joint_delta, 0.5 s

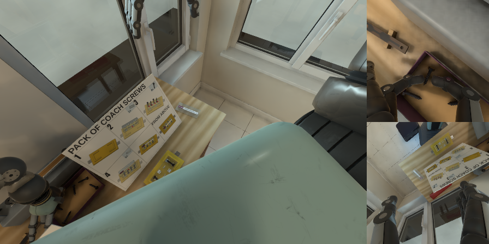R joints 157 22 -126 101 -78 57 65, 459 -151 533, 1 0 -100, 0 100 0, 126, tips 0 -75 145, 23 74 147, 0 74 147, -23 74 147. L joints 88 61 -132 115 -69 -25 -63, 328 434 15, -10 32 -94, 88 -42 -24, 12, tips 0 16 129, 23 -102 129, 0 -14 131, -23 -103 129. Torso joints 848. Camera 114 -27 707, 44 -22 -87, -44 -90 0

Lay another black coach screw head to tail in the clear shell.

R499498499498500500499500 L460503535483500488486500t500501500i500500500m500501500r500500500
